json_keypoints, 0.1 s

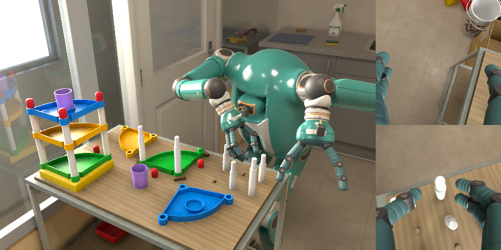R 458 272 168, -4 65 -76, 100 6 0, 46, tips 0 -32 146, 12 31 147, -12 31 147. L 538 539 241, 46 33 -82, 57 -82 0, 126, tips 0 75 145, 12 -74 147, -12 -74 147. Base. Camera 1225 903 759, -57 -69 -45, -77 64 -2
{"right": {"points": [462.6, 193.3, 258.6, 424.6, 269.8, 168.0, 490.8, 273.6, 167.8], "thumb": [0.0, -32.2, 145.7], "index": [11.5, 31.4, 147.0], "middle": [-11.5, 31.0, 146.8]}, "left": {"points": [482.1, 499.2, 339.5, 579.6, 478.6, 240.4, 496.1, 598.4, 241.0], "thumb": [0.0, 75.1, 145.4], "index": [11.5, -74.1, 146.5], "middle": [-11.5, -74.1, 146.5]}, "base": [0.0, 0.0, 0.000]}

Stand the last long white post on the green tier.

{"right": {"points": [463.2, 204.3, 226.6, 430.1, 281.1, 136.0, 486.7, 284.3, 135.8], "thumb": [0.0, -28.1, 145.7], "index": [11.5, 26.1, 147.0], "middle": [-11.5, 26.8, 146.8]}, "left": {"points": [482.4, 499.4, 339.1, 579.8, 478.7, 240.0, 496.3, 598.6, 240.6]}, "base": [0.0, -0.2, 0.000]}
